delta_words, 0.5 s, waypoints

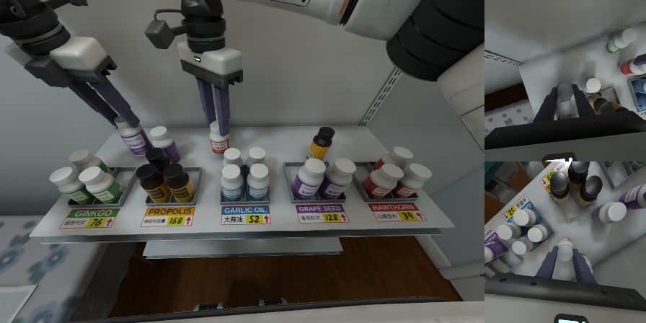R -60 241 335, 0 100 0, -72 0 69, 37. L -284 222 333, 4 97 24, 99 0 -16, 39. Base. Head -3 48. Camera 351, 0 74 67, 100 0 0

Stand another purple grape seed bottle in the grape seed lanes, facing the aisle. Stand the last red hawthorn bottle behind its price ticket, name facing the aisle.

R right 91 near 8 tipaway 0 close 37 L right 73 up 2 away 55 cw 4 close 38 B500500500 E500500
